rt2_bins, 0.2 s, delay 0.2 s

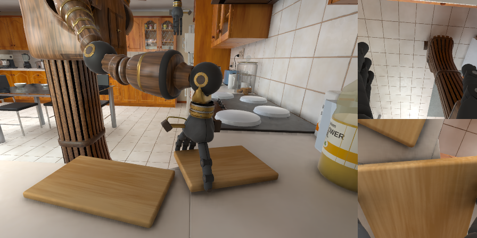R 558 -575 920, -8 -1 -100, -32 95 2, 126, tips 0 -93 133, 23 90 136, 0 90 136, -23 91 136. L 435 370 1379, 0 0 -100, 0 -100 0, 126, tips 0 76 145, 23 -74 147, 0 -74 147, -23 -74 147. Camera 542 -1003 1195, -6 95 -31, 100 7 2

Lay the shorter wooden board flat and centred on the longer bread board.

0 113 122 128 128 130 128 26 128 137 131 128 123 130 128 125 129 128 126 128 128 128 128 128 128 128 0 128 128 128 128 128 128 128 128 128 128 128 128
